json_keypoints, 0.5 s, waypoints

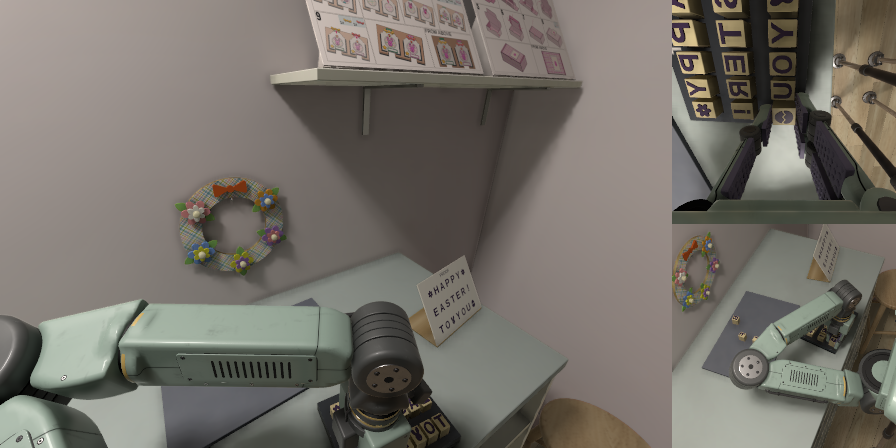R 410 -203 50, 7 -1 -100, -99 12 -7, 23. Base. Camera 235 -48 532, 78 -48 -41, -52 -85 0
{"arm": {"points": [400.6, -201.7, 170.0, 431.0, -205.2, 52.0, 388.1, -199.9, 48.7]}, "base": [0.0, 0.0, 0.000]}

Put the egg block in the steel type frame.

{"arm": {"points": [412.1, -203.0, 161.7, 422.3, -204.0, 41.7, 402.5, -201.4, 41.6]}}
